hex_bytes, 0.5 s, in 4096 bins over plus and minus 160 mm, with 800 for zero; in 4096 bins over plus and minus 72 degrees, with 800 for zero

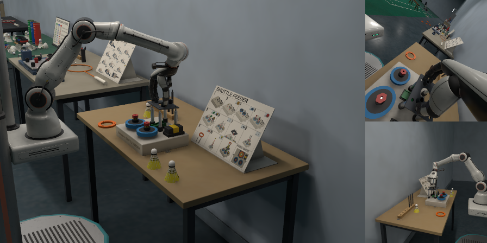R -110 670 2130, 0 100 0, -52 0 85, 76, tips 21 17 177, 34 113 177, 9 116 178, -14 61 79, -31 60 72. Base. Camera 875, 0 35 94, 100 0 0

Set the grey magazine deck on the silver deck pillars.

8197F28488157A27EE8D881680A7FA7F18047F8800800800800800800800800800800800800
